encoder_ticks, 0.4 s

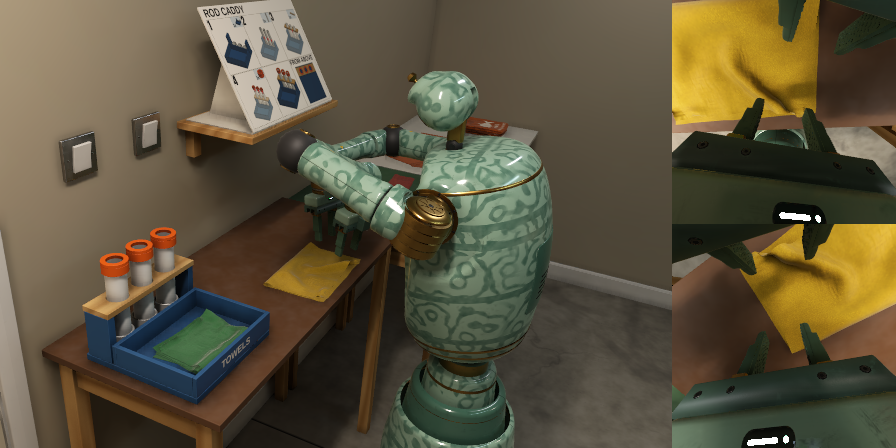R joints 96 30 -89 106 -121 106 57, 448 -89 59, -13 6 -99, 27 96 3, 45. L joints 120 -3 -112 112 114 -78 119, 364 -52 54, 14 1 -99, -27 -96 -4, 54. Torso joints 244. Base. Camera -193 1317 805, 36 -83 -42, -90 -43 7
3137,2395,1035,3258,668,3257,2702,45,3416,2018,775,3326,3340,1163,3397,54,244,0,0,2048

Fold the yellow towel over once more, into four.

3158,2368,996,3186,682,3228,2490,45,3436,1922,761,3213,3408,1163,3533,54,244,0,0,2048
